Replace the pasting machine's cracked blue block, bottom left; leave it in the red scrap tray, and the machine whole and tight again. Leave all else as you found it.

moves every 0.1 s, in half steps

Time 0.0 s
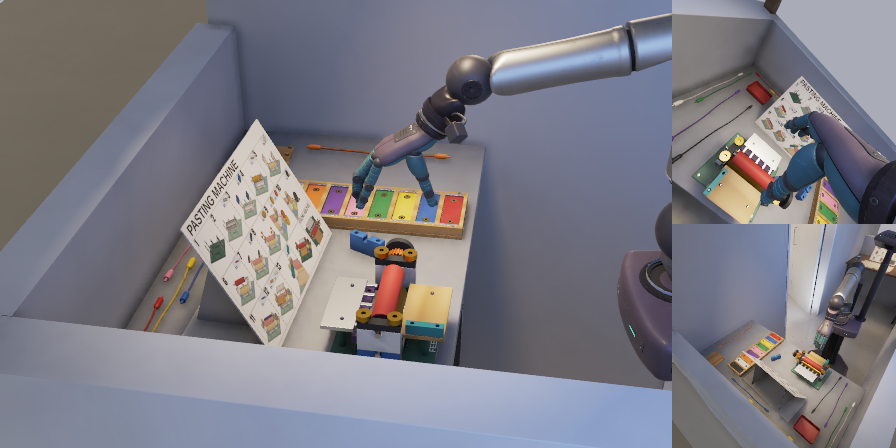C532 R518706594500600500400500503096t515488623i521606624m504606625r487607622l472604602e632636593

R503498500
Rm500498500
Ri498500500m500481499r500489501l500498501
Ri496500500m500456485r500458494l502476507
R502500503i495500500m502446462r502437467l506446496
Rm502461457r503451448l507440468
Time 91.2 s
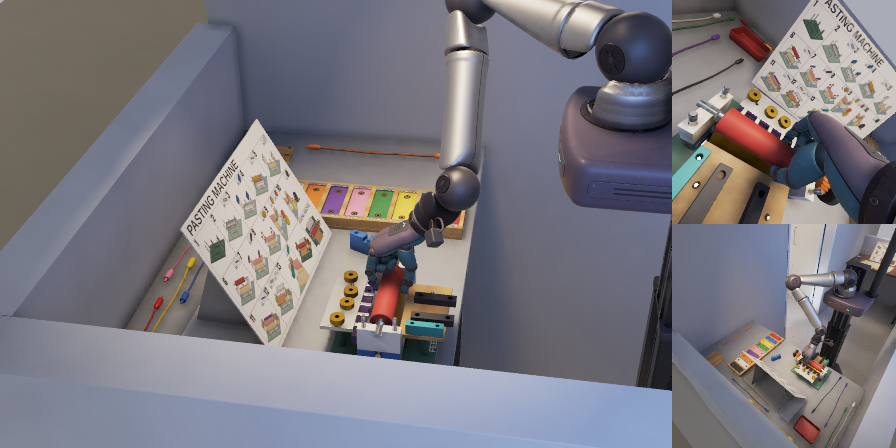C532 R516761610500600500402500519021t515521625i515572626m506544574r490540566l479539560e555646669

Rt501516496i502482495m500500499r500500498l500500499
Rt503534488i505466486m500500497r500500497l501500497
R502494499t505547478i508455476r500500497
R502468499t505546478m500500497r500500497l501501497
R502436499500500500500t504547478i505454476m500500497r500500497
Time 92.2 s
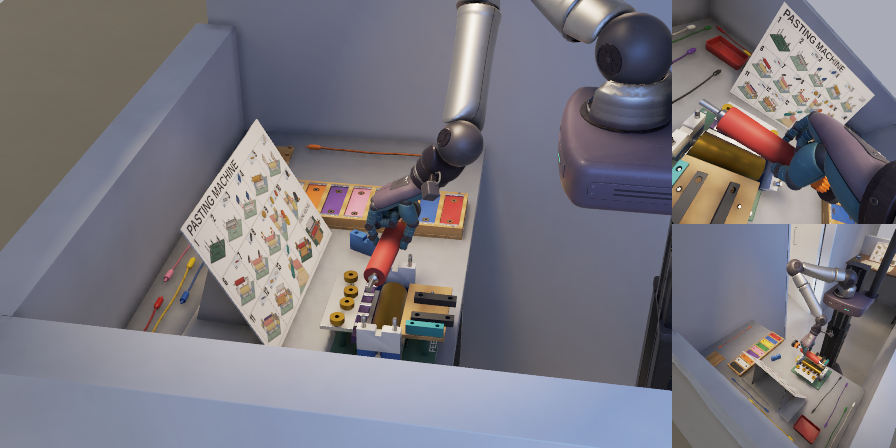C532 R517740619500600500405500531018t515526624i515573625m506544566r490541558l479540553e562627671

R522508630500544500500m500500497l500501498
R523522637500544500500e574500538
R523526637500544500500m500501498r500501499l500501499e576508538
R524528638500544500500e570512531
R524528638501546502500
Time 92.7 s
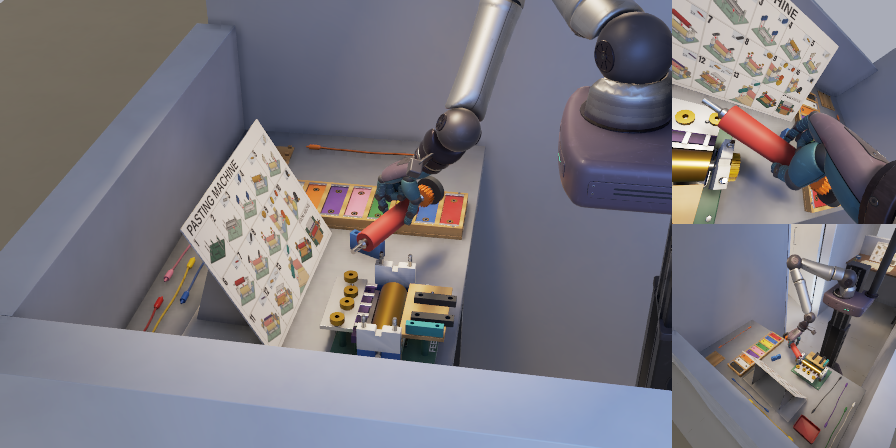C532 R522746647500600499420500560018t515526624i514573625m506545563r490542557l478542551e577626679

R523528637501546502500r499501499
R525528636501546502500e547510516
R524526634500544500500e540512513
R525526636500544500500e535512511
R523524637500544500500e530514509
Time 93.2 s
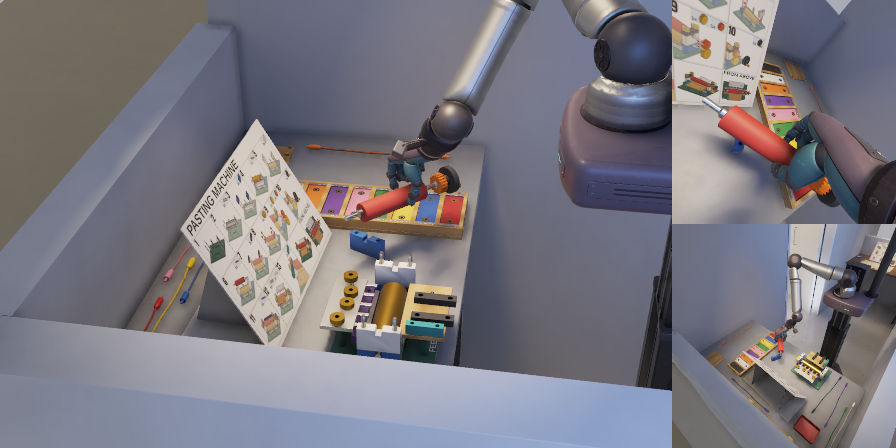C532 R527752676500600499444500583018t515526624i514573625m506545563r490542556l478542551e587628682

R523526637501546502500
R523526637501546502500
R524526634501544502500e507524505
R524524634500544500500e503528505
R522524635500544500500e500532504
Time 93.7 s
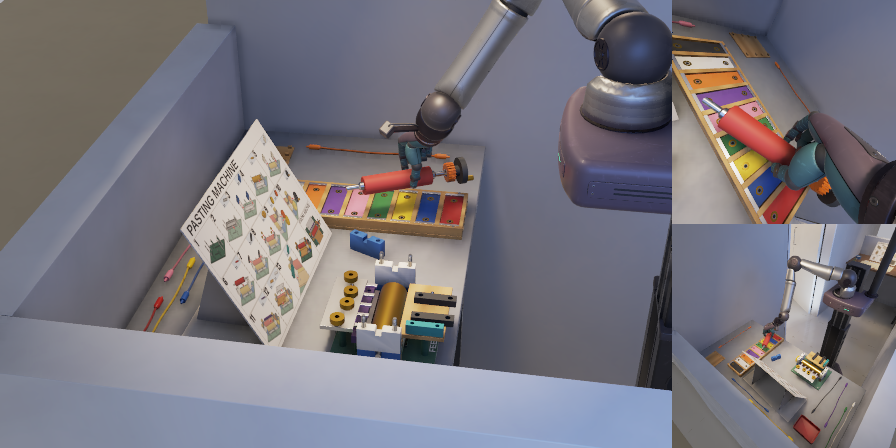C532 R531759705499600499474501596018t515526624i514573625m506545563r490542556l478542551e591633684

R522524635501546502500t504542480r500501500
R522526635503544501500
R524526634503544501500e484550499
R522528630502544499500
R519544612501542502500
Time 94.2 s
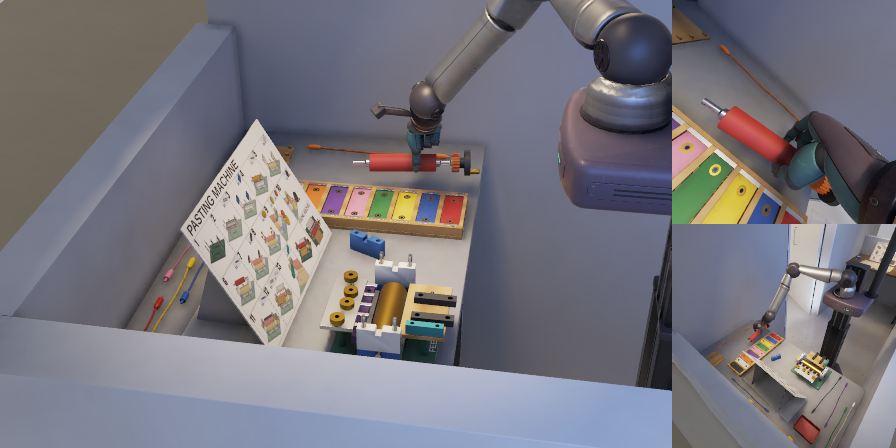C532 R536766734498600500506500600018t515526624i514573625m506545563r490543556l478542551e588643684

R514562585501536502500
R510570551503524501500
R506564524502512499500
R503540505
R502518499
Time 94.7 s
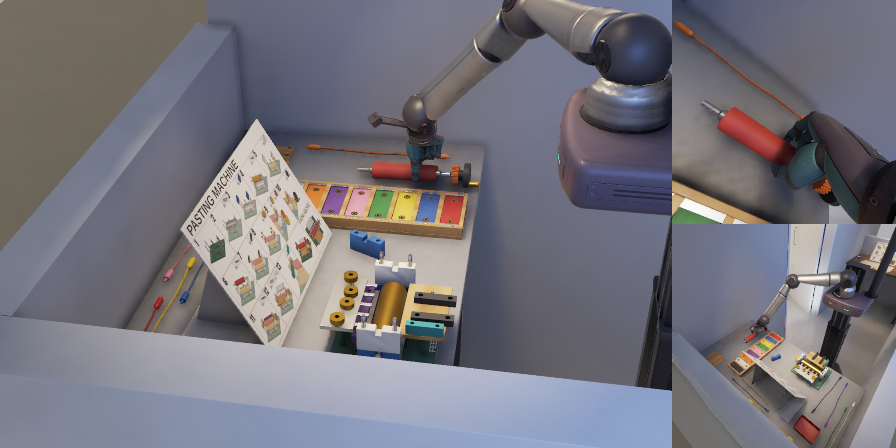C532 R537778743498600500520500598018t515526624i514573625m506545563r490543556l478542551e584659682

hold
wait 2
Rt501523493i505472492
Rt500499500i500499500
R501498497t500498500i500503500
R501494497t500497500i499504500
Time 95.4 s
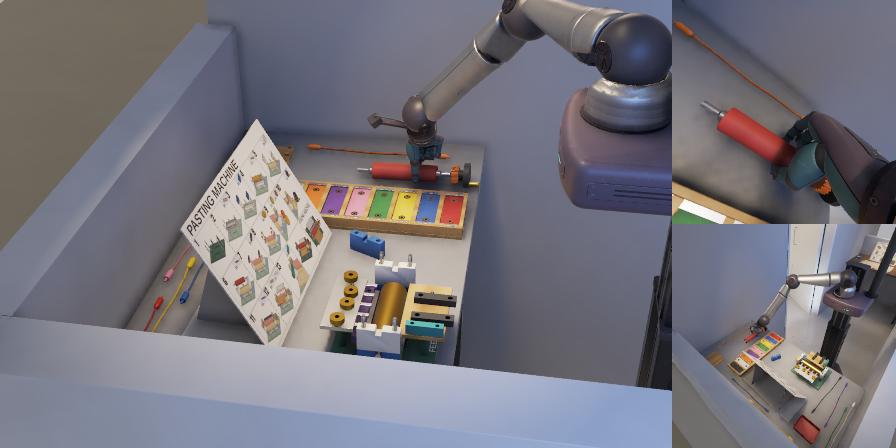C532 R537778743498600500520500598022t515523624i514576625m506545563r490543556l478542551e583660682

R501474497t500488500i500510500m500499503r500499502l500499501
R503458496i500509500m500500506r500500504l501498505
R502458499t500493500i501503500m500500506r500499504l500499503
Rt500499500i501497500m500500506r500497504l501498503
Rm500499505r500498504l501498503
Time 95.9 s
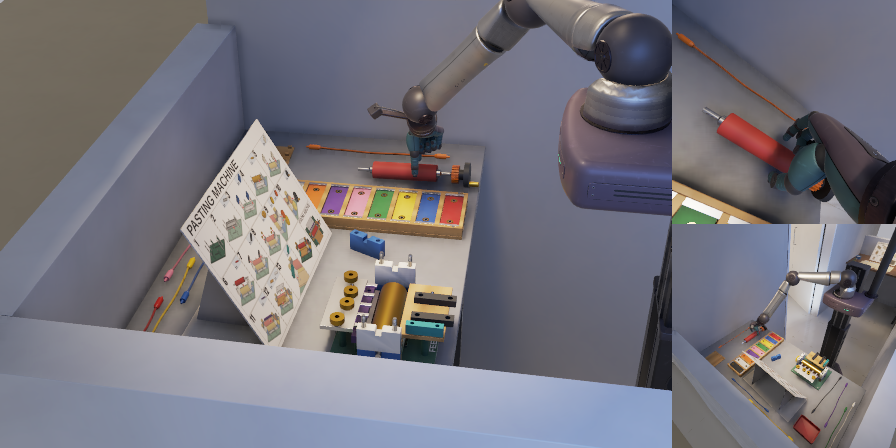C532 R537773743498600500519500598035t515513624i515581625m506544571r490540562l478539556e584655683

Rt500501500m500499504r500499505
Ri500499500r500501503
Rr500500502l500500501
hold
Rl500501501
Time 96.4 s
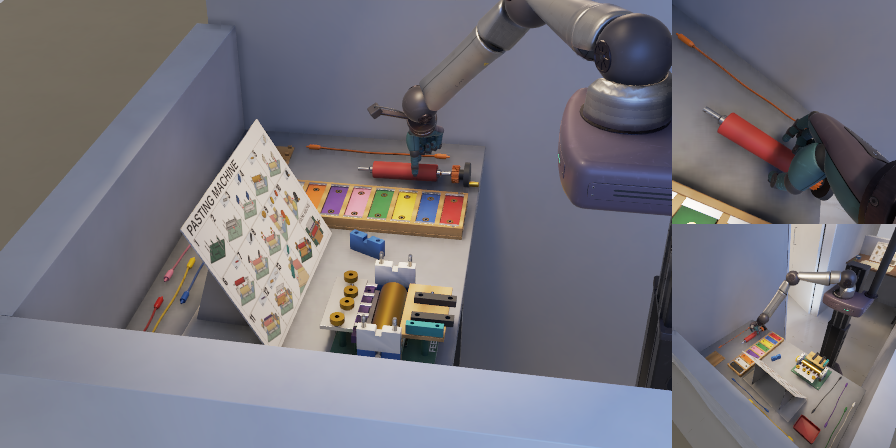C532 R537773743498600500520500598033t515513624i515580625m506543574r490540566l479538558e584654683

R501498497
Rl500501501
hold
R503496496
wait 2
R501498497
R497482481501492502500t500488500i500512500e513478504
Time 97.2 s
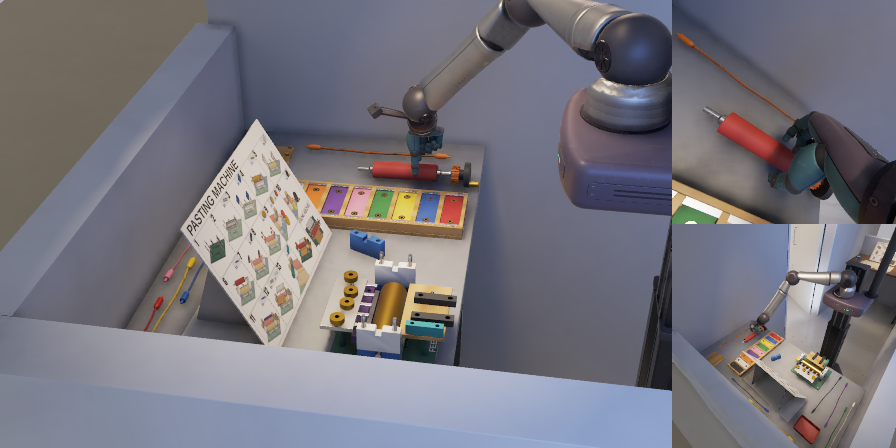C532 R537772743498600500519500598034t515513624i515581625m506543574r490540566l478539559e585654683

R494452454501476502500t500482500i500518500e526440511
R490432420502462504500
R487432392500454504500
R484442373499450503500e533412503
R483448367499450503500e530430501
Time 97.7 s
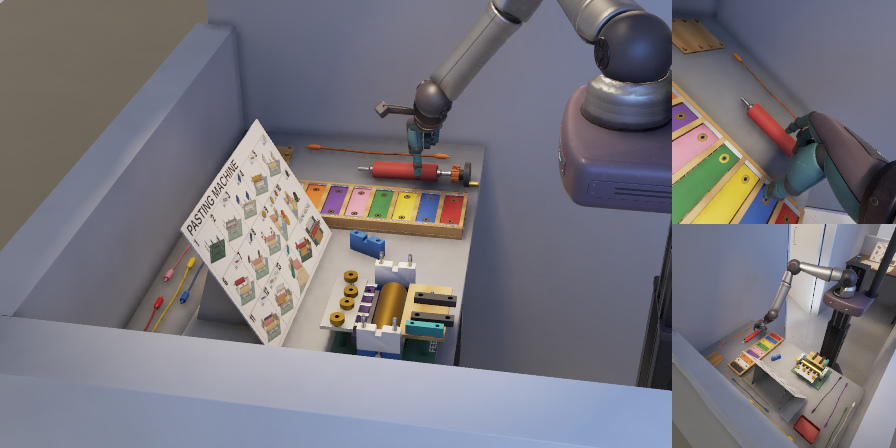C532 R534760725496600500491499600060t514495624i515598625m506543574r490540566l478539559e590638685

R483450367497450504500e536440500
R483450367497452504500e530446498
R483450367497452504500e525454496
R482450365497450504500e520456494
R482450365497450504500e517460494
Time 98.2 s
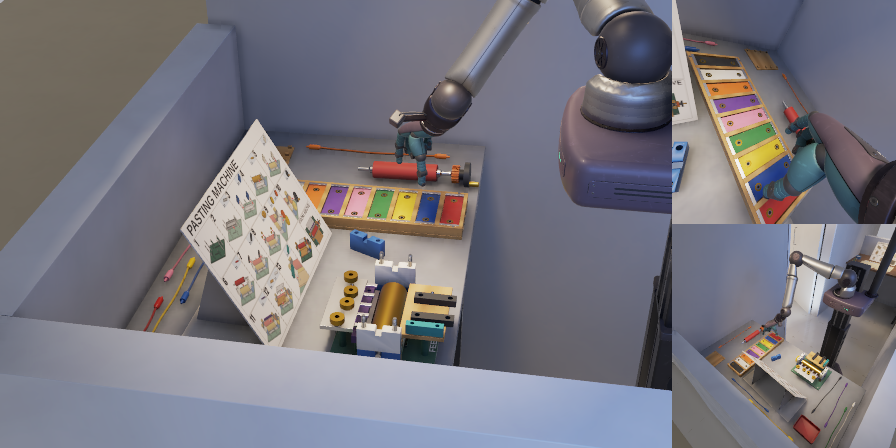C532 R530750697494600498456500590060t514495624i515598625m506543574r490540566l478539559e596627684

R483450367497450504500e512462492
R481450368497450504500e506464490
R481450368497450504500e499464489
R481450368496452502500e495464489
R481450368496452502500
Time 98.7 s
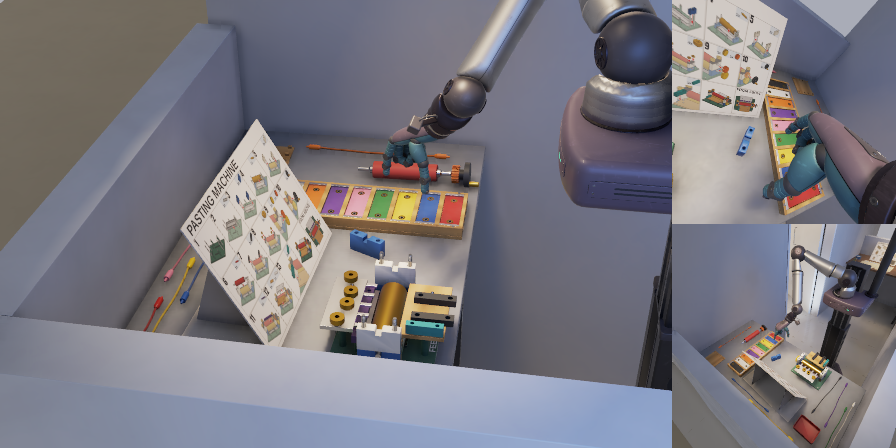C532 R526740669494600494428500569060t514495624i515598625m506543574r490540566l478539559e597619682

R483452367496452502500
R481450368496450502500
R481450368496450502500e469464480
R481450368496450502500
R484466373496452502500
